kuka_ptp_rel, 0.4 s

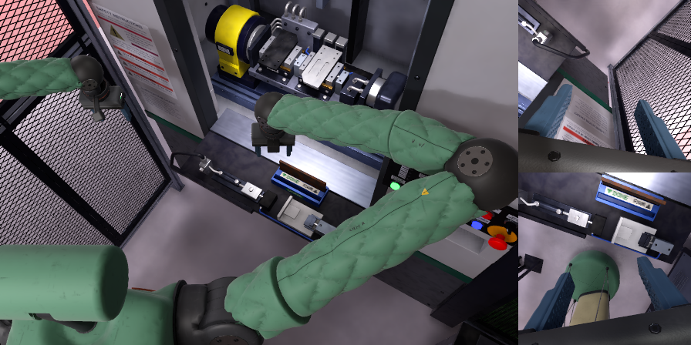R joints -23 123 20 134 107 -60 55, 549 -339 372, 4 5 -100, -3 -100 -5, 71. L joints 130 34 -128 116 111 -65 63, 690 120 401, 6 2 -100, 7 100 2, 70. Torso joints 763. Base. Camera -94 -385 1468, 47 7 -88, -3 -100 -9

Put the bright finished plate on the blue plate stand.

R: PTP_REL {A1 4.75, A2 -8.20, A3 -2.44, A4 0.71, A5 -4.32, A6 5.53, A7 4.31}
R: GRIP(32.7)
L: PTP_REL {A1 -4.23, A2 -4.75, A3 2.50, A4 -0.95, A5 -13.65, A6 2.21, A7 -1.83}
L: GRIP(30.0)
SET_torso({t1 1.4})
